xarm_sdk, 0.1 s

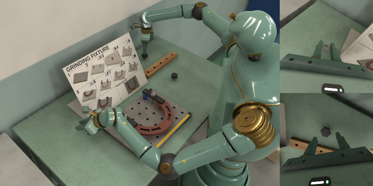R 545 -482 80, -1 -1 -100, 8 -100 1, 58. L 724 155 61, 79 -11 -61, -14 -99 -1, 25. Base. Camera 351 804 960, 12 -71 -70, -98 -20 3
right.set_servo_cartesian([544.9, -482.2, 80.1, 179.7, 0.6, 4.5])
right.set_gripper_position(451)
left.set_servo_cartesian([724.2, 154.8, 61.3, -179.4, -52.7, -8.7])
left.set_gripper_position(190)
base.move(0.0, 0.0, 0.0)

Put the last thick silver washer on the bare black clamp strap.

right.set_servo_cartesian([544.8, -482.1, 80.3, 179.7, 0.6, 4.5])
left.set_servo_cartesian([695.9, 144.1, 102.9, -179.5, -52.7, -13.4])
left.set_gripper_position(1)
base.move(0.1, -0.3, 0.0)
